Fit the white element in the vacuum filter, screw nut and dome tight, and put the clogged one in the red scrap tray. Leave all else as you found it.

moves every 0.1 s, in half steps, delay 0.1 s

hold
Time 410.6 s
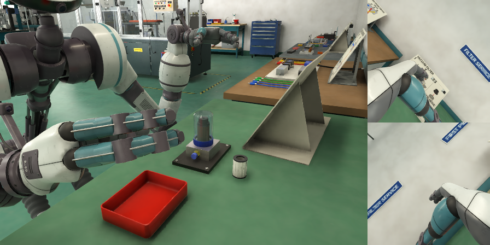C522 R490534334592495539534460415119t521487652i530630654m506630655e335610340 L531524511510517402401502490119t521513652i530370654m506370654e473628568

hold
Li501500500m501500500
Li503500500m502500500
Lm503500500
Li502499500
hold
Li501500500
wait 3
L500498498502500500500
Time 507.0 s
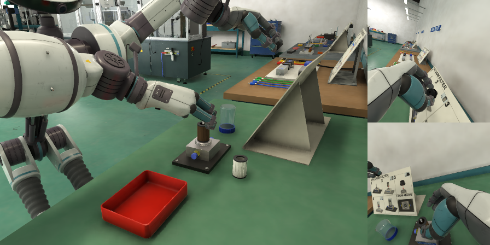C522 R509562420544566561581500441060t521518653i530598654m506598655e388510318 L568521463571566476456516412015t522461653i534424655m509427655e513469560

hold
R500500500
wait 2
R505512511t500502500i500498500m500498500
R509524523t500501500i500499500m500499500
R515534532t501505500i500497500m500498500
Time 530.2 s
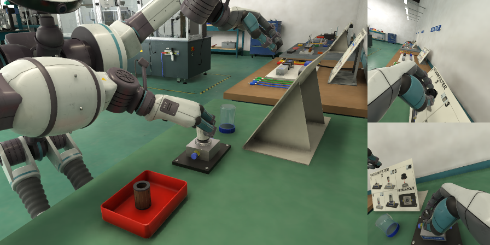C522 R512572428545565561581500441025t521535653i530581654m506581653e399522320 L568521463571567476456516412015t522461653i534424655m509427654e513469560

R500504500502500500500
R500504502
hold
R500504502
hold
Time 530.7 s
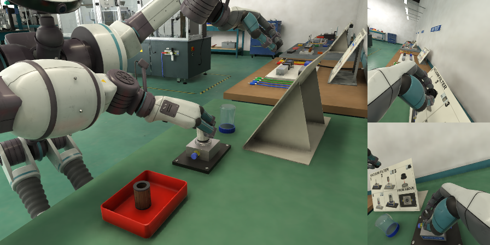C522 R512573428545564562581500441025t521535653i530581654m506581653e399523320 L568521463571567476456516412015t522461653i534424655m509427654e513469560

R500502502
R500500502
hold
R500498500
hold
R498500498
hold
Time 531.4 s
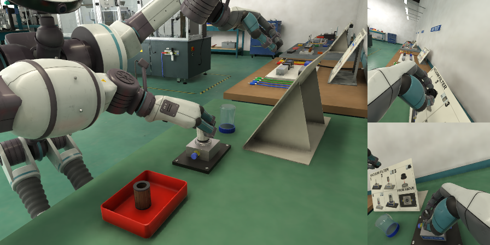C522 R512572428545564562581500441025t521535653i530581654m506580653e399523320 L568521463571567476456516412015t522461653i534424655m509427654e513469560

R500504500
hold
R500506500
R500504500
R498502502
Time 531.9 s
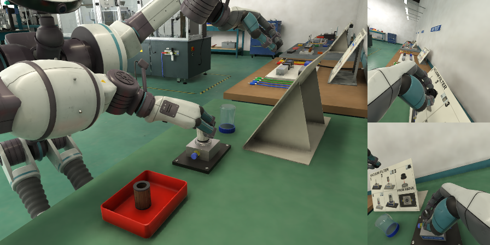C522 R512573428545564562581500441025t522535653i530581654m506580653e398523319 L568521463571567476456516412015t522461653i534424655m509427654e513469560

R498500502
hold
R500502500
R500504500
hold
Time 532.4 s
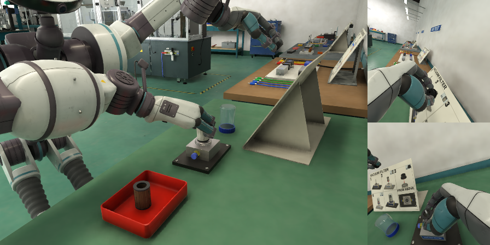C522 R512573428545564562581500441025t522535653i530581654m506581654e398523319 L568521463571567476456516412015t522461653i534424655m509427654e513469560

R500504502
R499502504
R499500506
R502502502
hold
R500504498
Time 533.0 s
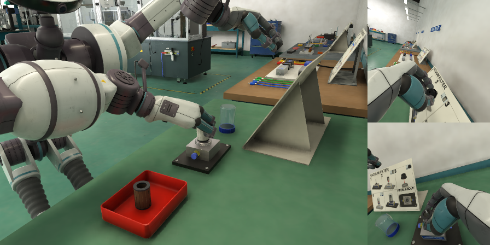C522 R512573428545564562581500441025t522535653i530581654m506581653e399524320 L568521463571567476456516412015t522461653i534424655m509427654e513469560

hold
R500506500
R500504502
R503502503
R502500502 Lt505486496
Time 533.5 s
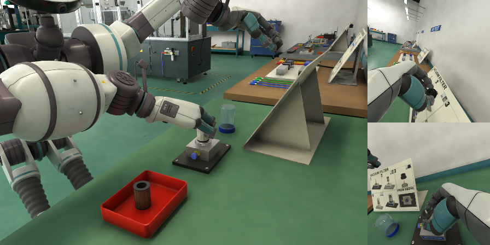C522 R512573428545564562581500441025t522536653i530582654m506580653e398524319 L568521463571567476456516412015t522461653i534424655m509427654e513469560

R500502502
R500502500
R500504500
hold
R502502502
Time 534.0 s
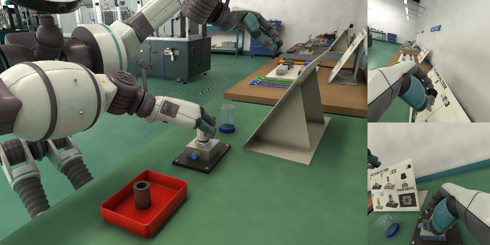C522 R513573428545564562581500441025t522535653i530582654m506580653e399524319 L568521463571567476456516412015t523461653i534424655m509427654e513469560

R502500502
hold
R500502500
R500504500
hold
hold
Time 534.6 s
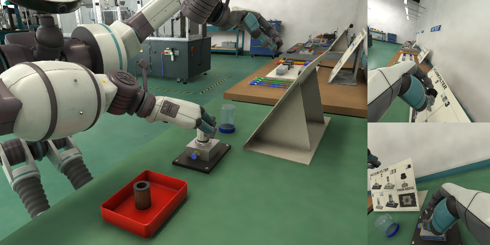C522 R513573428545564562581500441025t522535653i530582654m506580653e399524319 L568521463571567476456516412015t523461653i534424655m509427654e513469560

R502502500
R502500500
hold
R500502500
R500504500
hold
R502506500 Lt503486496
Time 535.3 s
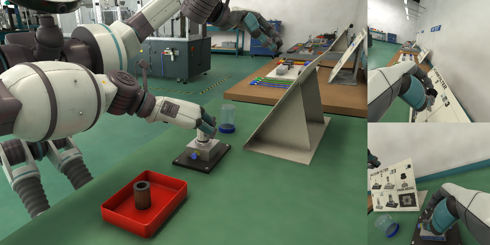C522 R513573428545564562581500441025t523535653i530582654m506580653e398524319 L568521463571567476456516412015t523461653i534424655m509427654e513469560

R500504500
R498500498
hold
R500502500
R502504500
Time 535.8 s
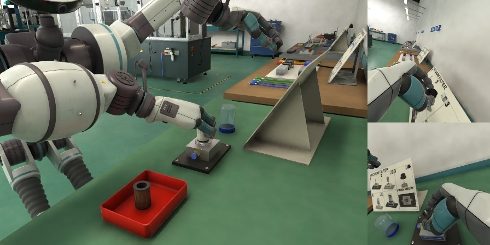C522 R512573428545564562581500441025t523535653i530582654m506580653e398525319 L568521463571567476456516412015t522461653i534424655m509427654e513469560

R502506500
hold
R496502501
R498500498
R502502500
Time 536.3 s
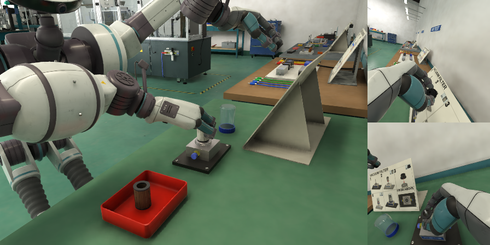C522 R512573428545564562581500441025t523535653i530582654m506580653e398525319 L568521463571567476456516412015t522461653i534424655m509427654e513469560

hold
hold
R500504498t498510498i500491498m499497499
R498504500
R496500501
R498500500
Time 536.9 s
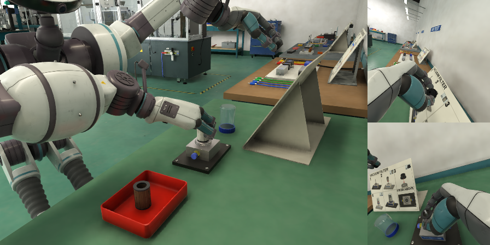C522 R512573428545564562581500441025t523536653i530582654m505580653e398525319 L568521463571566476456516412015t522461653i534424655m509427654e513469560

R500504500
Lt502486496
hold
hold
R498504502
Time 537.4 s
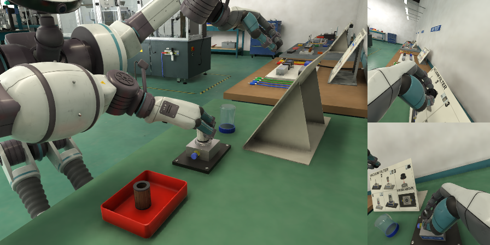C522 R512573428545564562581500441025t522535653i530582654m505580653e398525319 L568521463571567476456516412015t521461653i534424655m509427654e513469560

R497500507
hold
R495500505
R499500504
R503502503
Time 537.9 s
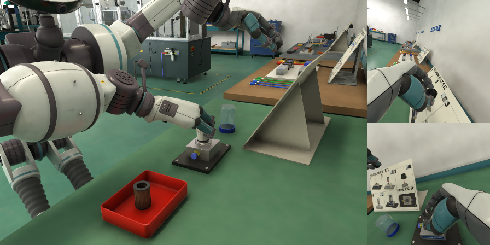C522 R512572428546564562581500441025t521536653i530582655m505581654e398525319 L568521463571567476456516412015t521461653i534424655m509427654e513469560

hold
R500504500
R500504500
R500504502
R501502504
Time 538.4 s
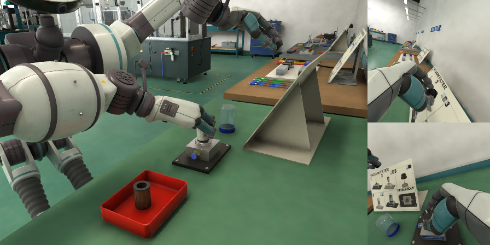C522 R512573428545564562581500441025t521536653i530581654m505581653e398525319 L568521463571567476456516412015t521461653i534424655m509427654e513469560

R499502506
R499500506
R503498505
R502500502t502510498
R502502500
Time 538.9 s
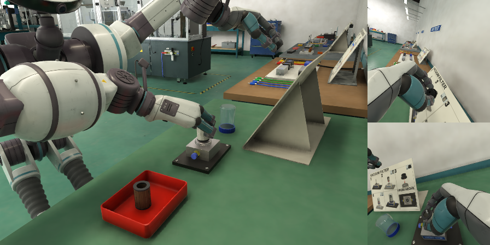C522 R513572429545564562581500441025t520535653i530581654m505581653e399525319 L568521463571567476456516412015t521461653i534424655m509427654e513469560

hold
R500504502
R500506500
R500504502
R501504504
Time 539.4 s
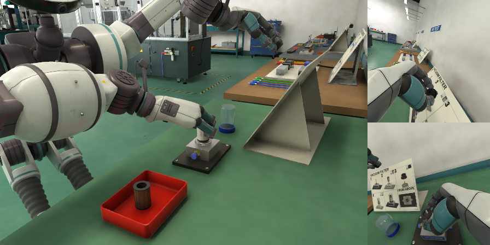C522 R513573428545564562581500441025t521535653i530581655m505581653e399526319 L568521463571567476456516412015t521461653i534424655m509427654e513469560

R501504504
R500504502
R500504500
hold
hold
hold
